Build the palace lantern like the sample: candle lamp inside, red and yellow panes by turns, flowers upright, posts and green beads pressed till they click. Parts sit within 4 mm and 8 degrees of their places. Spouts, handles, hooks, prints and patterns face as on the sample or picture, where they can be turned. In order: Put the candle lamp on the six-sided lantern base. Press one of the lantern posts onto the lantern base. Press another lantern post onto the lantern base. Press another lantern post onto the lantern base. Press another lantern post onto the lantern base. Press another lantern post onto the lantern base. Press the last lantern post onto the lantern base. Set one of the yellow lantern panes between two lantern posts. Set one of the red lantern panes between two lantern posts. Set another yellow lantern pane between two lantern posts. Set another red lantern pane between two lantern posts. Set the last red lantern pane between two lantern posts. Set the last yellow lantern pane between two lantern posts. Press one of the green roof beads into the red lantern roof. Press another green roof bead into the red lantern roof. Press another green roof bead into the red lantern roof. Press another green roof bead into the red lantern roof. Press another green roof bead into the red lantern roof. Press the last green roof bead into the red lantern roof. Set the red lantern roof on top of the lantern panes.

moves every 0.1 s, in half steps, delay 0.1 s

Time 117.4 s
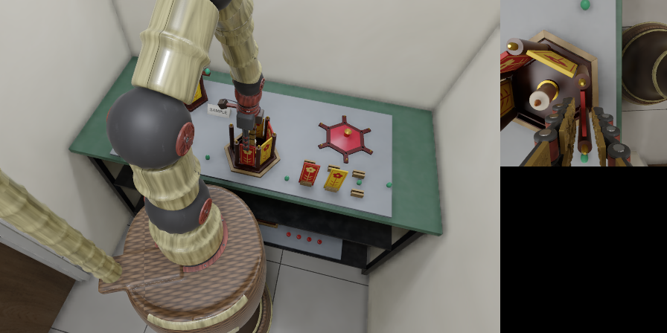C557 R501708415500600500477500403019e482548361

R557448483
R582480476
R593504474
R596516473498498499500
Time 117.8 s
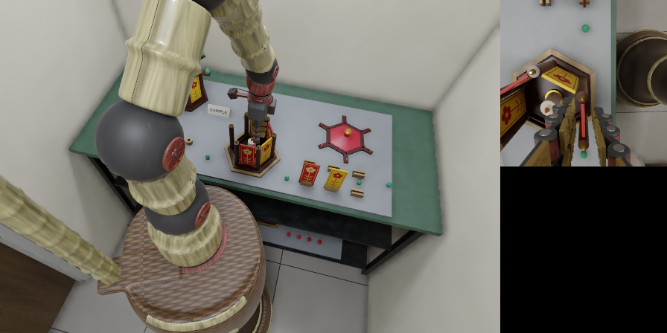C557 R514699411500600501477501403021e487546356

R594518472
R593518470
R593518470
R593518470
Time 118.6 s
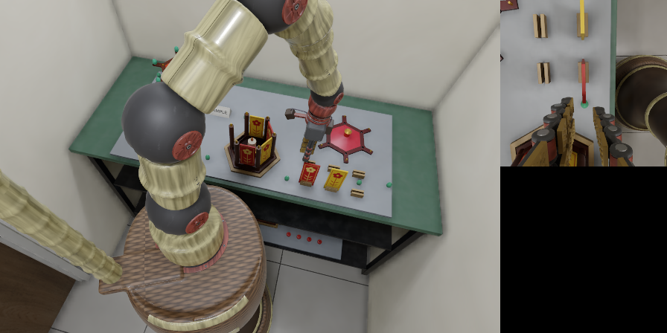C557 R554708400499600500479500402022e510555359

R516514494
hold
hold
hold
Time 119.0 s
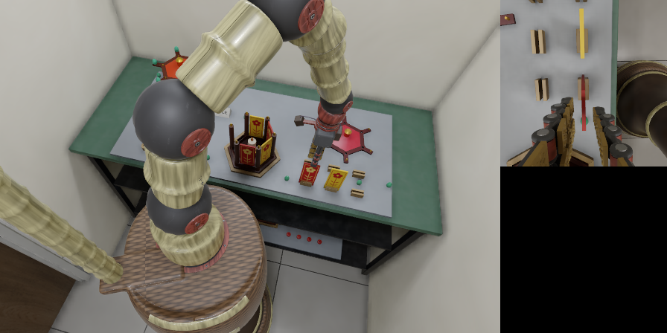C557 R557711399500600500479500402022e511557359

hold
hold
R496530498500502500500
R494558498500504500491
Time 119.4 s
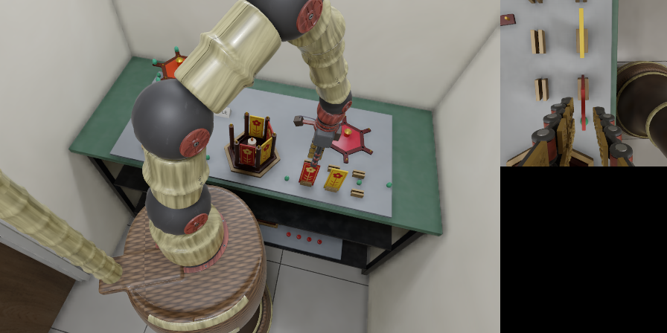C557 R557712399500600500479500402022e513558360

R494554498500504500500
R500524500
hold
R495498496
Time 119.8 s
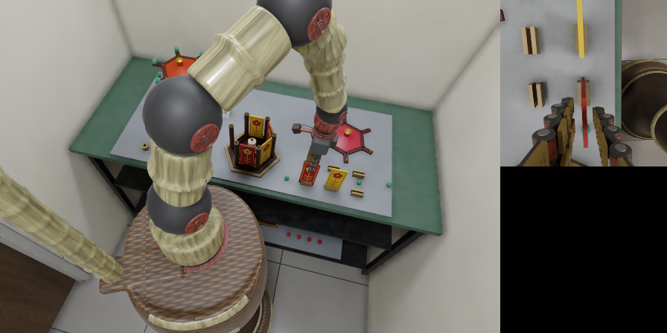C557 R557722399500600500477500403016e516563363

hold
R499498497500500500487
hold
hold
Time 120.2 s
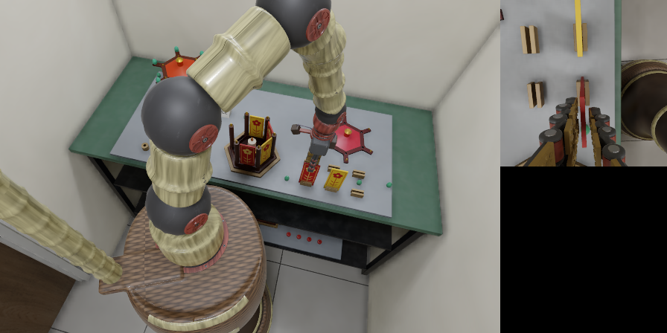C557 R557722399500600500477500403007e516563364

hold
hold
hold
R498492499
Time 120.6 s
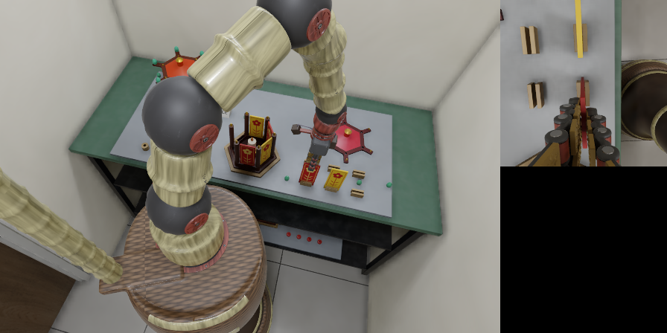C557 R557722399500600500477500403004e516563364

R498468499502498501500
R498438499502494501500
R496410500500484500500
R488394503498474499500
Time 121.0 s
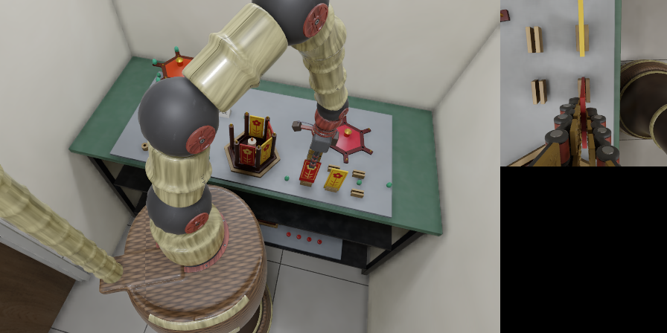C557 R557713399500600500480500402004e510556359

R475390513500470500500
R461398525499468502500
R445414538499468502500
R430430547499468502500
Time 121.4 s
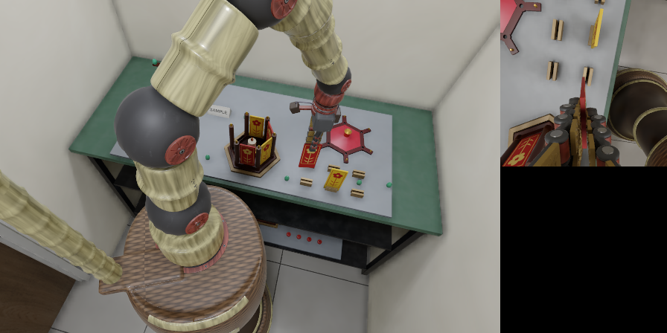C557 R550691403501600500503500400004e497545352

R419448553499468502500
R413458557499468502500
R412462558502468501500
R412462560502468501500
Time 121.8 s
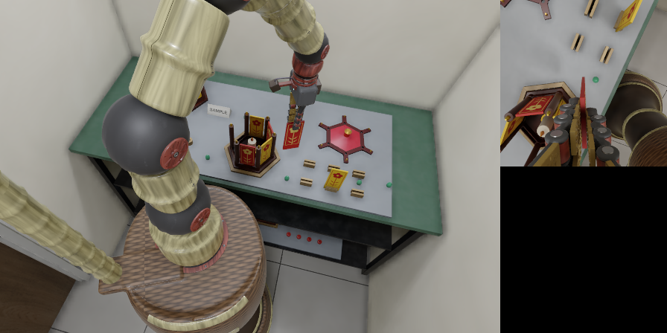C557 R533681415501600499526499404004e487541351

R410464558501468503500
R409468557501468503500
R409472561501468503500
R409478561501468503500
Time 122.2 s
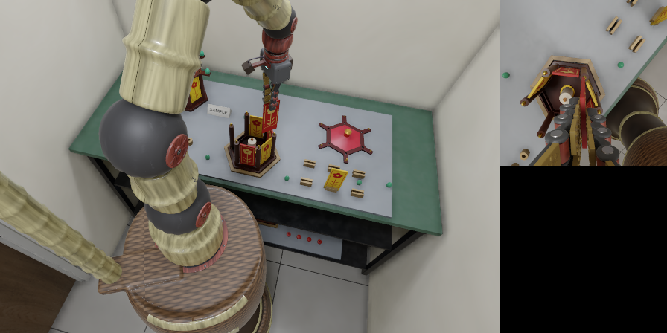C557 R512673430501600500551499414004e480540353

R407492561499468502500
R410508558501468503500
R435530542501472503500
R462544523502480501500
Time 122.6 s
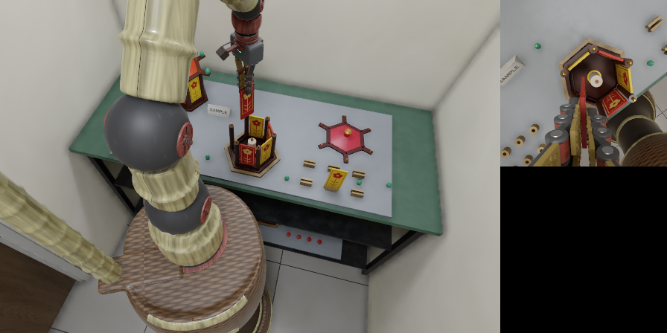C557 R495674442501600499567499426004e476542361

R483532508502488501500
hold
hold
hold
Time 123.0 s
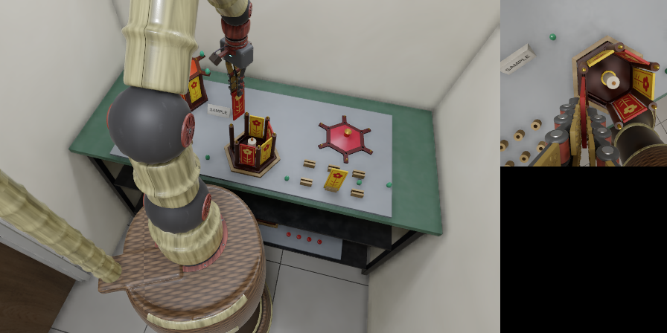C557 R492679444500600500573500431004e476544364

R499524497
R501552498
R501580498
R501596498
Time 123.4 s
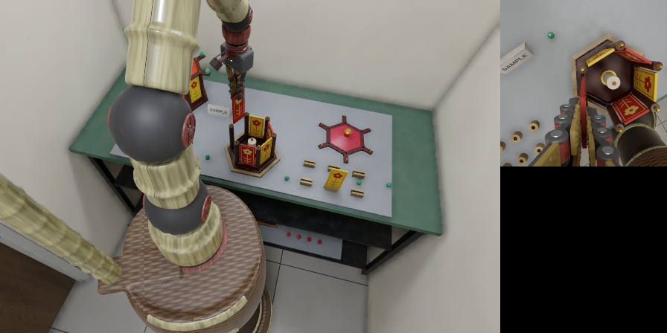C557 R492687444500600500573499431004e477548370

R500604496
R500598496
R500572496
R500542496
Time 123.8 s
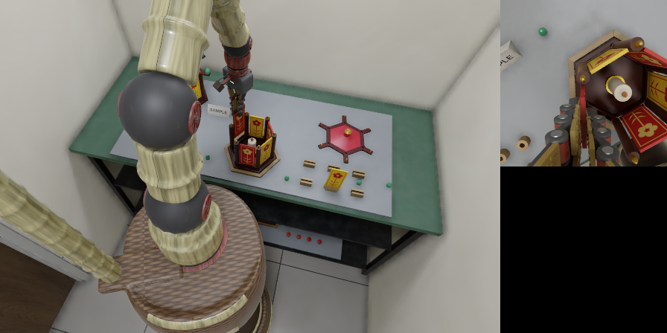C557 R493709444500600499573499431004e479558382

R499522497
R497514497
R499506497
hold
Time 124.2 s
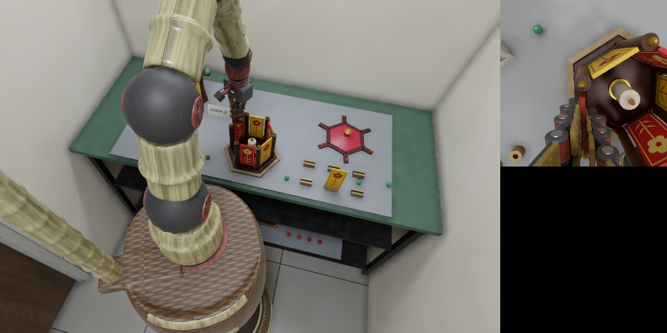C557 R493715444500600500573500431004e480560384

hold
hold
R499506497
R499514497
R499516497
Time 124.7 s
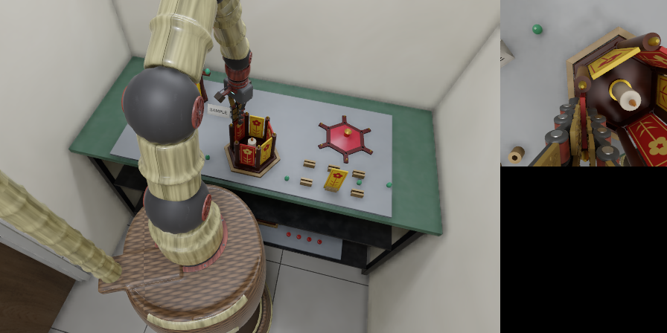C557 R493716444500600500573500431004e480562385

R499512497500500500513
hold
R500502496
hold
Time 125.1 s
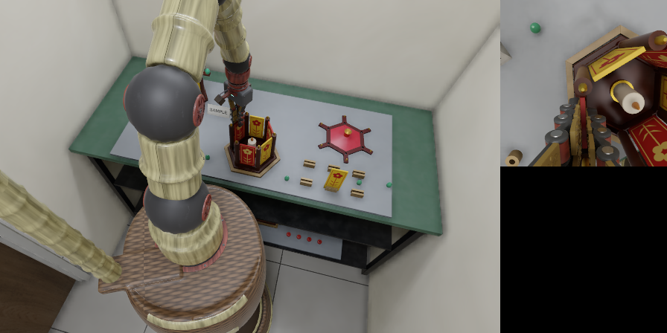C557 R493719444500600500573500431006e480563386

hold
hold
R499490497
R499462497
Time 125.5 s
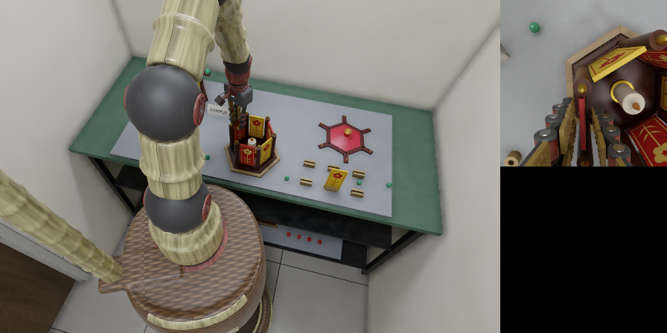C557 R493719444500600500573500431019e480563386

R499432497500502500500
R505408493500508500500
R516404487500514500503
R547434472500520500500
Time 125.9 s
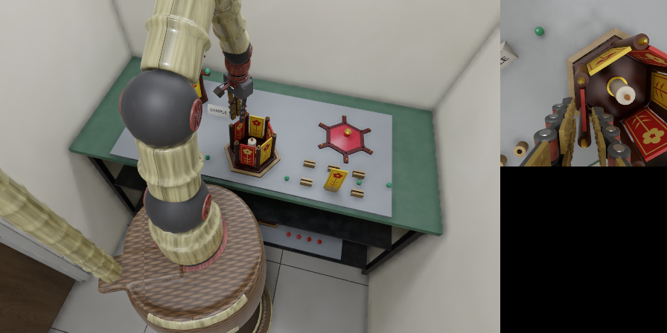C557 R494704443500600501570500428019e479553375

R574470458500526500500
R590496447497530501500
R594506446498530499500
R592510446498530499500
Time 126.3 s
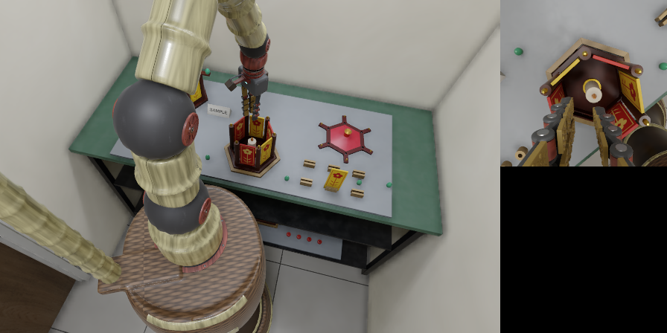C557 R509698434500600500554501416022e486550369

R591510445498528499500
R591510445499528497500
R591510445499530497500
R591510445501530498500
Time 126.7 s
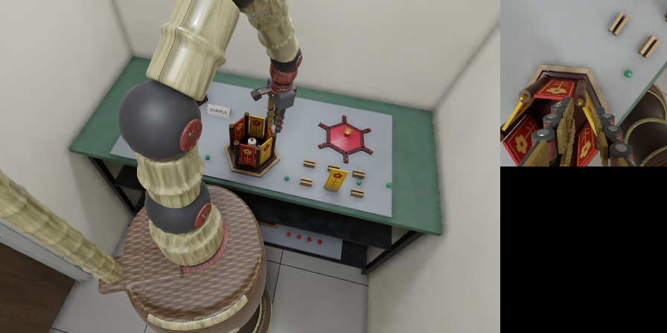C557 R529701422499600500535500406022e496551365

R591510445501528498500
R591510443499528497500
R592510446499530497500
R592512448499530497500
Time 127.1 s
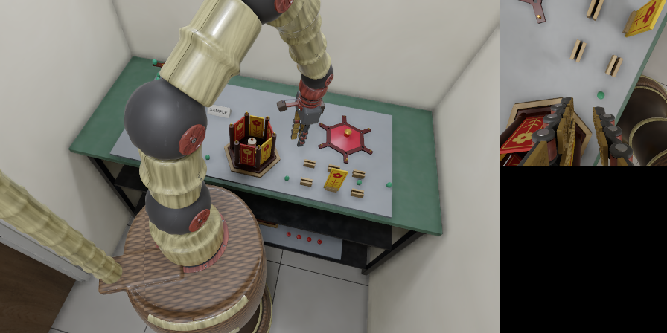C557 R549704411499600501514501401022e506554361

R591514445499528497500
R591514445499528497500
R588516446499528497500
R579522453499526497500
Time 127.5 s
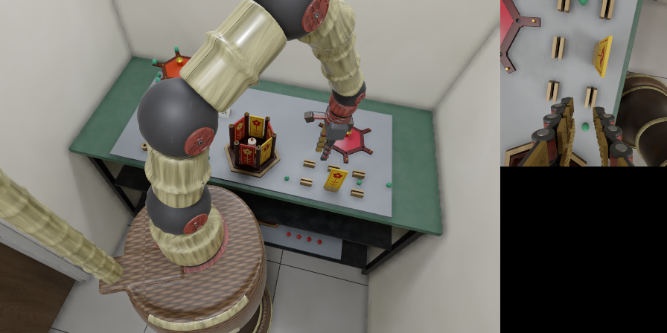C557 R569707399499600501492501400022e518558358

R561524463499522497500
R533516477498514499500
hold
hold
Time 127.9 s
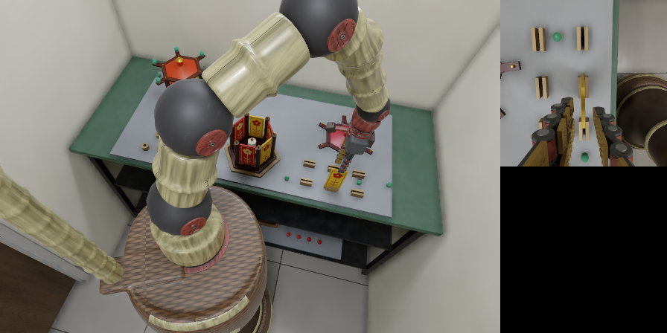C557 R580712393499600500479500402022e524562357

hold
R499498497
hold
hold
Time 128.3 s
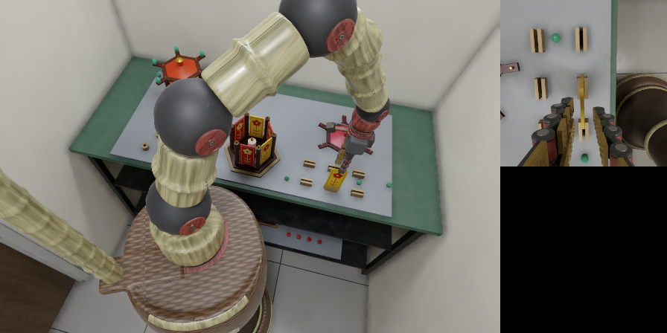C557 R580712393500600500479500402022e524562357

R501498498
hold
hold
hold
R496530498
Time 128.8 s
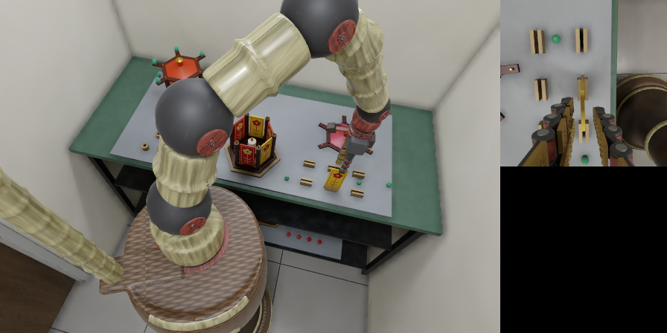C557 R580712393500600500479500402022e524562357

R496558498501502498491
R496552498
R498524499
hold
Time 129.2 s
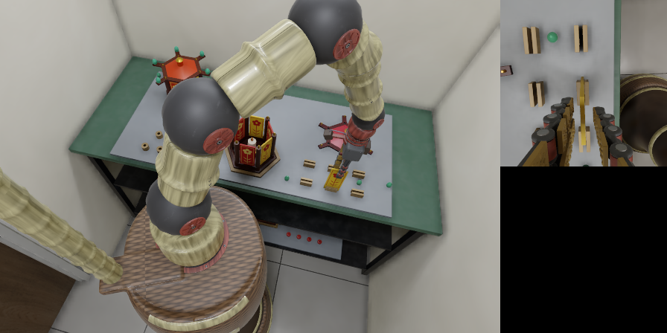C557 R580721393500600500478500402022e528568360

R495498496
hold
R499498497500502500485
hold
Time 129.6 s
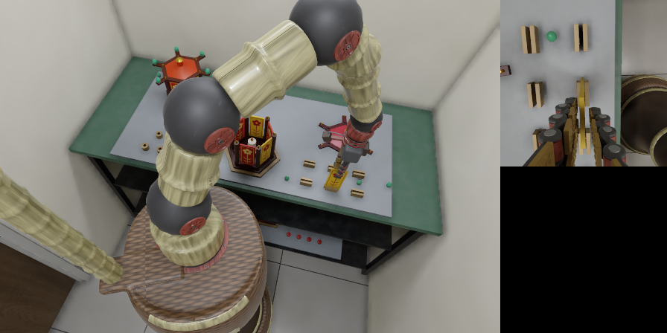C557 R580722393501600500478500403012e528568360

hold
hold
hold
hold
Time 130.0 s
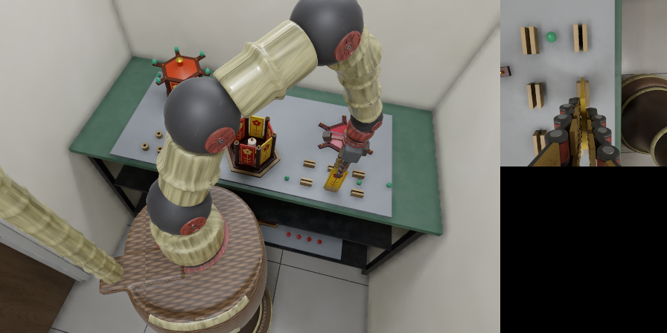C557 R580722393500600500477500403004e528568360

R498490499
R498466499
R496438498
R487412501
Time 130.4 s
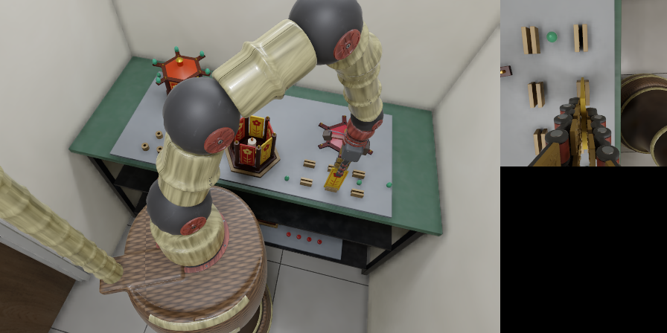C557 R580718393501600500477500403004e525564358

R472400505
R453402515499510502500
R435414520499520502500
R421428527499528502500
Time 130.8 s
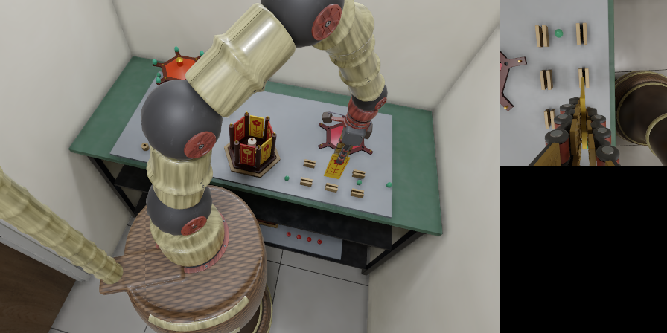C557 R572698396501600500472500404004e511551353

R411440530501532503500
R406452532501532503500
R402460532499534502500
R397468533499534502500
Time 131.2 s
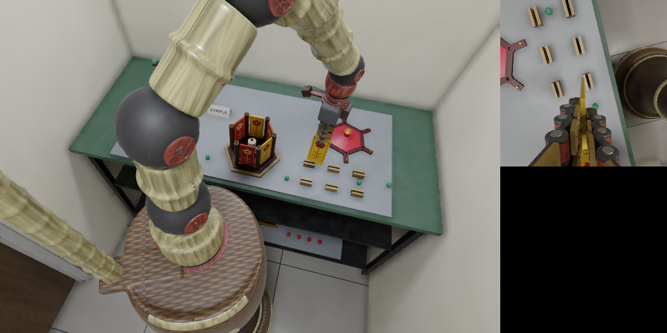C557 R553686403501600500451501413004e496544350

R396472534501534503500
R396474534501534503500
R396476534501534503500
R396478534501534503500
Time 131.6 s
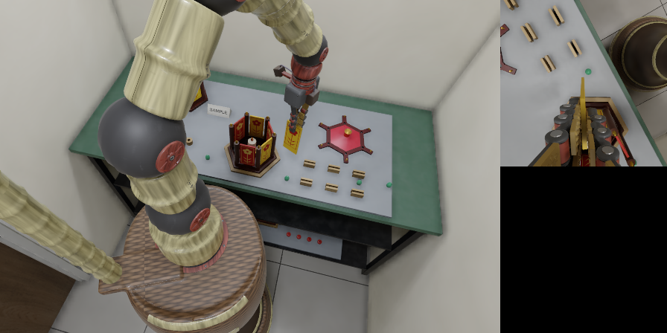C557 R531681411501600500430500428004e485540348

R396476534501534503500
R396476534501534503500
R396478536502534501500
R394486535501534503500
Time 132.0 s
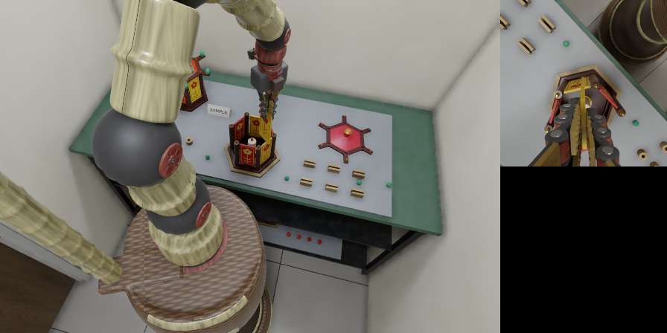C557 R509676419501600500415501448004e477538346

R399494533501532503500
R422514526501528503500
R449530518501522503500
R475524507501514503500
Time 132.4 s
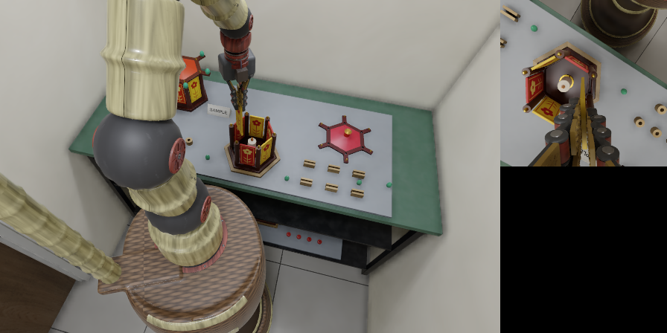C557 R490677426501600500405501468004e473539350

hold
hold
hold
hold
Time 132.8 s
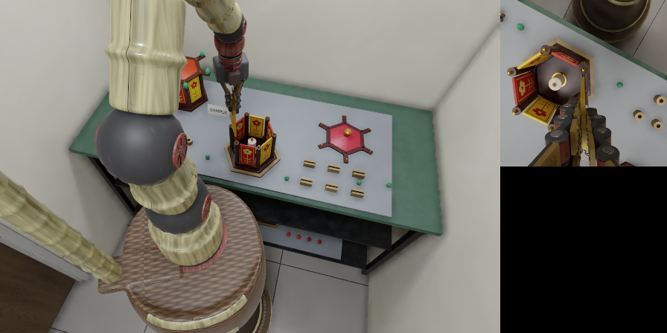C557 R489680426500600500404500472004e473540351

hold
R497498501
hold
hold
